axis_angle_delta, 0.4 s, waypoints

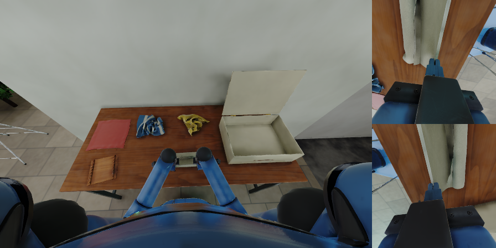R 365 -99 85, 12 0 -99, 99 0 12, 2. L 365 71 84, 12 0 -99, -99 0 -12, 2. Base. Camera 103 -3 874, 60 -2 -80, -4 -100 0

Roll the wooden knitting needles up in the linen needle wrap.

right position: 3.9 -0.1 2.6; rotation: -0.03 -1.00 0.01 2.0; gripper: 0.5
left position: 3.9 0.0 2.7; rotation: 0.16 -0.99 0.00 2.1; gripper: 0.4
base: 0.0 0.0 0.0
